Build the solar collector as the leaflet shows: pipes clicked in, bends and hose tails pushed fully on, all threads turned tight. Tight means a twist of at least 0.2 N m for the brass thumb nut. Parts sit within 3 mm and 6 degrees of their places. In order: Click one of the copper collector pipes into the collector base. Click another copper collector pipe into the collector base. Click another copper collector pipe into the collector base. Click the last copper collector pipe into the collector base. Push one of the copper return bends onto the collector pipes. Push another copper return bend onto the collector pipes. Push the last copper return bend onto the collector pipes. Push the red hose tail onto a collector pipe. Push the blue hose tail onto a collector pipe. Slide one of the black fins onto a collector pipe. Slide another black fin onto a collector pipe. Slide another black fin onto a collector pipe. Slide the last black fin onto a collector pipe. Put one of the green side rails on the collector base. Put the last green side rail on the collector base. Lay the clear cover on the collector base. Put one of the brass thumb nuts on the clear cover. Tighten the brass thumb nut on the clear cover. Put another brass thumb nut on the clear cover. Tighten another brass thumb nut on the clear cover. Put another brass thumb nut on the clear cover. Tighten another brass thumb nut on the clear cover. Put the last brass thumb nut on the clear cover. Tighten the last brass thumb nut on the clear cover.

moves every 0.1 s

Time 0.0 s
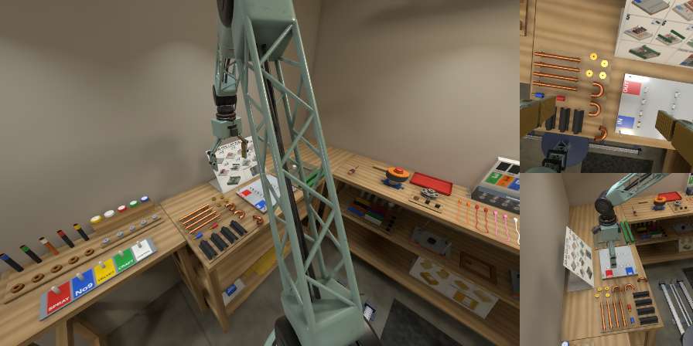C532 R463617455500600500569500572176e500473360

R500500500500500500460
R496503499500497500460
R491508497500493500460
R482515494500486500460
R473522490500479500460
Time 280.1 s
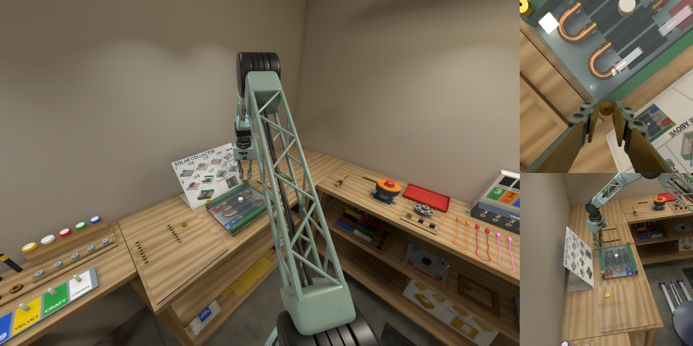C532 R478667492500600501400500503026e501511401

R500503500
hold
R500501500
hold
hold
R500501500500517500500
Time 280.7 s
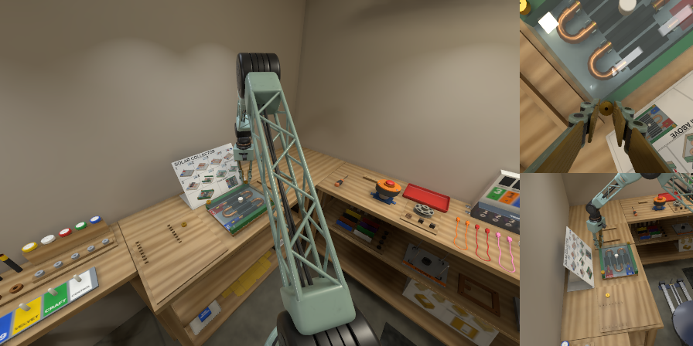C532 R478668492500600501400500503026e501511401

R500501500500534500500
R500501500500541500500
R500501500500541501500
R500501500500542501500
R500501500500542500500
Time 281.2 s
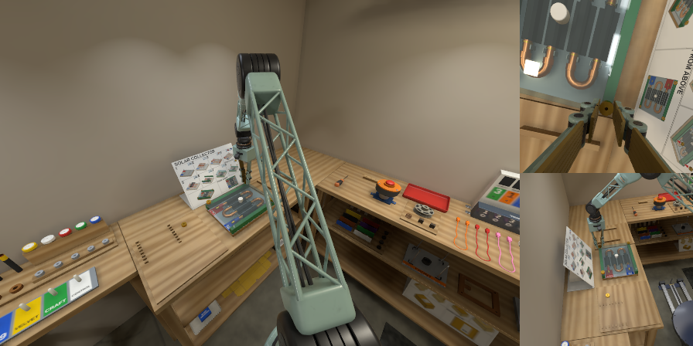C532 R478668492500600500426500567026e501512401

R500501500500541500500
R500501500500541500500
R500501500500541500500
R500501500500541500500
R500500500500541500500
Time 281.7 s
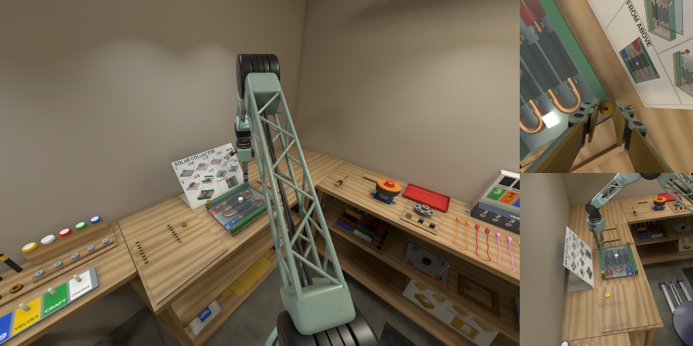C532 R478668492501600500494500600026e500512401

R500500500500541500500
R500500500500541500500
R500500500500541500500
R500500500500541500500
R500500500500540500500
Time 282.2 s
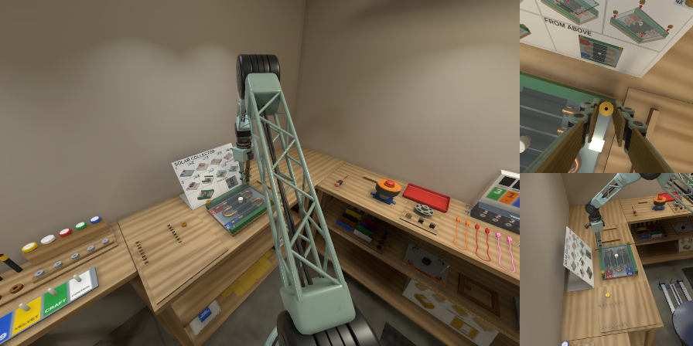C532 R478668492501600499565500576026e501512402

R500500500500540500500
R500500500500541500500
R500500500500541500500
R500500500500541500500
R500500500500541500500
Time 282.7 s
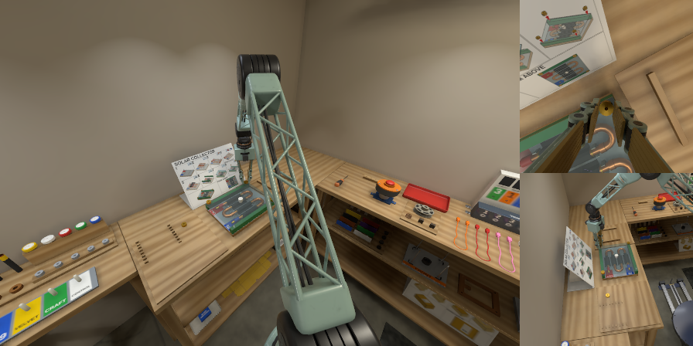C532 R478668492500600499599500511026e501512402

R500500500500541500500
R500500500500541500500
R500500500500541500500
R500500501500541500500
R500500501500541500500
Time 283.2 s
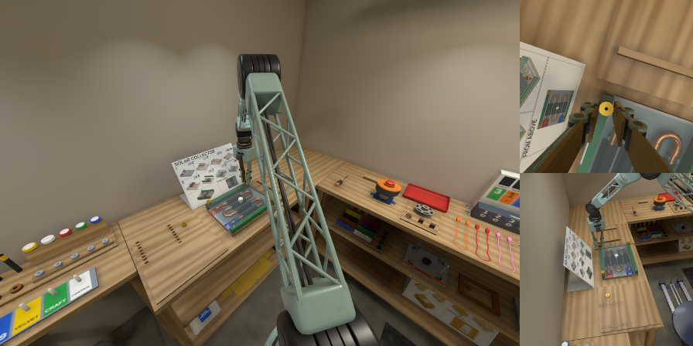C532 R478668492499600499579500439026e501512402

R500500501500541500500
R500500500500541500500
R500500500500541500500
R500500501500541500500
R500500501500541500500
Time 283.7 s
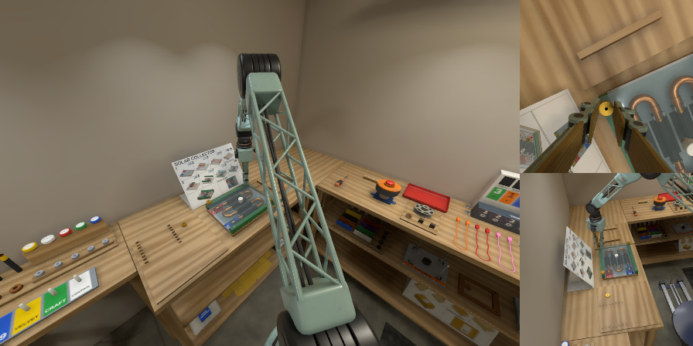C532 R478668492499600500514500401026e501512401

R500500501500541500500
R500500500500541500500
R500500500500541500500
R500500500500541500500
R500500500500541500500
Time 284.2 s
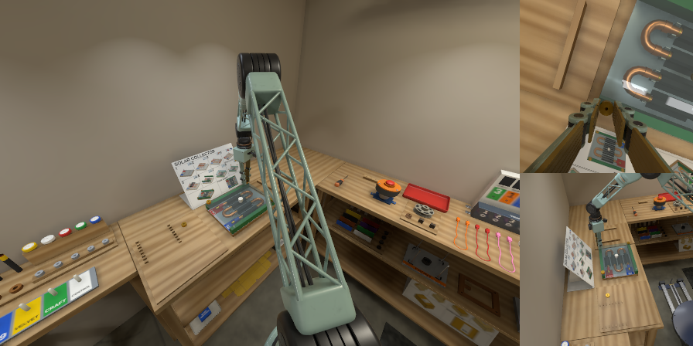C532 R478668492500600501441500419026e501512401

R500500500500540500500
R500500500500532500500
R500500500500516500500
hold
hold
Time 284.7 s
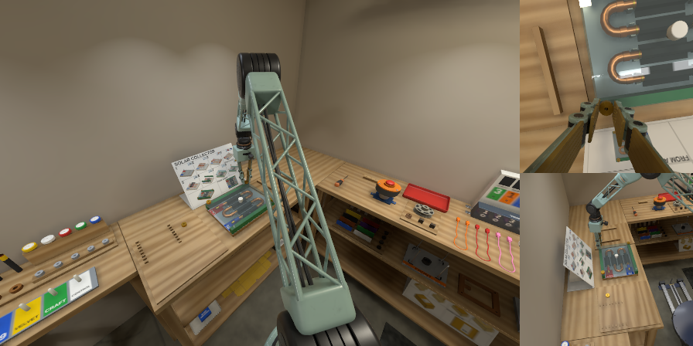C532 R478668492500600501412500452026e501512401

R500500500500483500510
R500500500500466500500
R500500500500459500500
R500500500500458500500
R500500500500458500500
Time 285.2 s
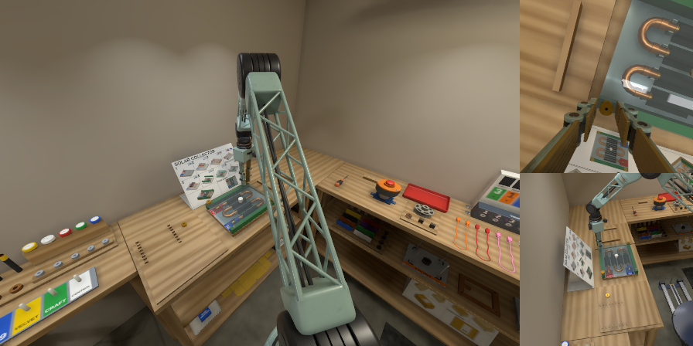C532 R478668492500600501451500413036e501512401

R500500500499459500500
R500500500499459500500
R500500500500459500500
R500499500500458500500
R500499500500458500500
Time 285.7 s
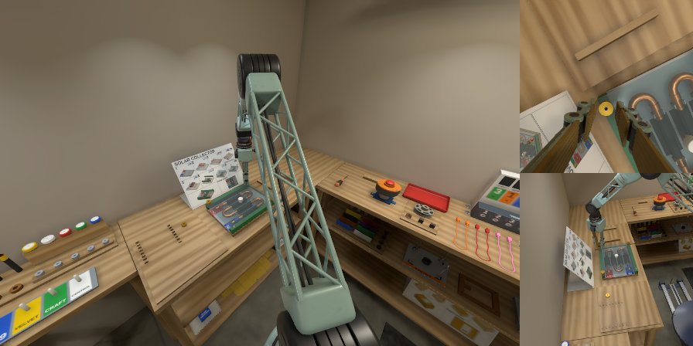C532 R478668492500600499526500403036e501512402

R500500501500459500500
R500500500500459500500
R500500500500459500500
R500501500500459500500
R500500500500459500500
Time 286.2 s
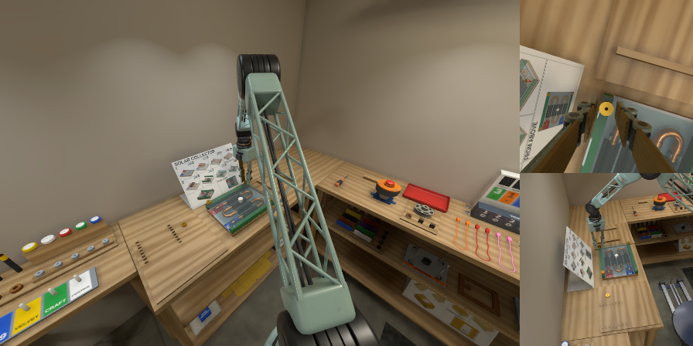C532 R478668492500600499586500449036e501512402

R500500500500459500500
R500500500500458500500
R500500500500459500500
R500500500500459500500
R500500500500459500500
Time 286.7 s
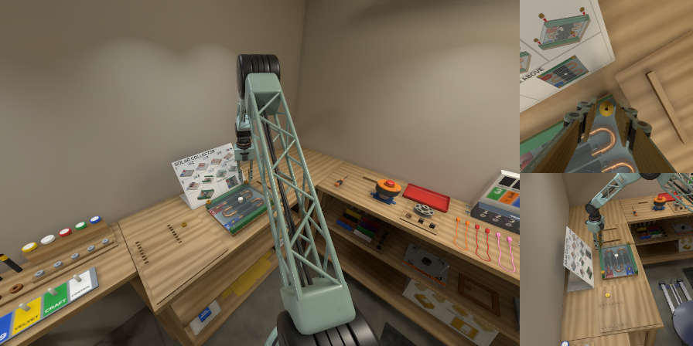C532 R478668492500600499597500523036e501512401

R500500500500459500500
R500500500500459500500
R501500500500459500500
R501500500500458500500
R500500500500458500500
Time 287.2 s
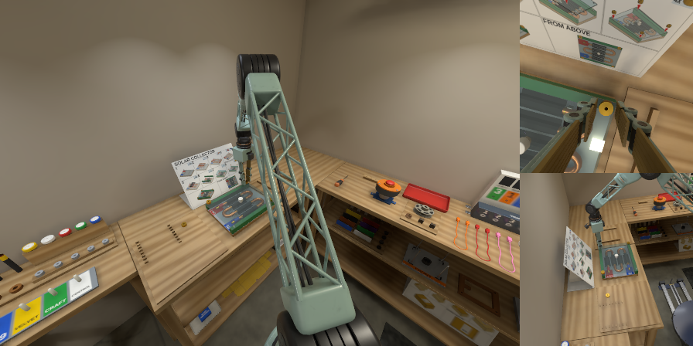C532 R478668492501600500553500585036e501512401

R500499500500459500500
R500500500500459500500
R500500500500459500500
R500500500500459500500
R500500501500459500500
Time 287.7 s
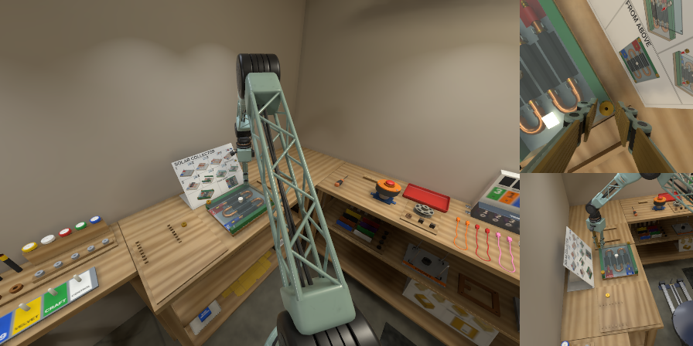C532 R478668492501600500479500598036e501512401

R500500501500459500500
R500500500500459500500
R500500500500459500500
R500500500500459501500
R500500500500460501463
